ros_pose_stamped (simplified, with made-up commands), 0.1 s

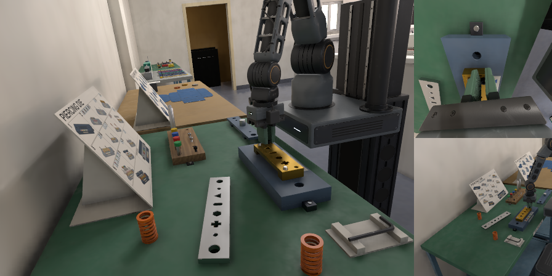R 304 161 75, 0 0 -100, -98 -19 0, 12. Base. Camera 592 870 371, -14 -93 -34, -98 19 -11
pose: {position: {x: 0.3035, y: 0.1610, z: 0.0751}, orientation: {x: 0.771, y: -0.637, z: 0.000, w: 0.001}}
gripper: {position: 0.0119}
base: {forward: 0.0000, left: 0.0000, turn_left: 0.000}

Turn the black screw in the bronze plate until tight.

pose: {position: {x: 0.2986, y: 0.1621, z: 0.0750}, orientation: {x: 0.587, y: -0.810, z: 0.000, w: 0.001}}
gripper: {position: 0.0000}
